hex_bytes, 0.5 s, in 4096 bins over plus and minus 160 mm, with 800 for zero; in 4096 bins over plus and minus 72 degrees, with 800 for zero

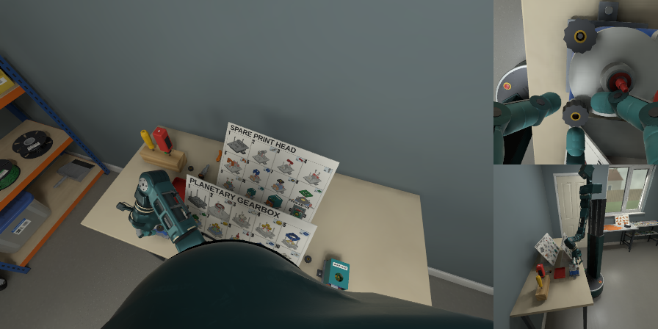R -308 767 259, 0 100 0, 72 0 69, 33, tips 0 -25 153, 22 13 152, -21 12 152. Base. Camera 861, 0 82 57, 100 0 0

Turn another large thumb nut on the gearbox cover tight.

800800800800800800E278008588007A17CB80983C7DC804800800800
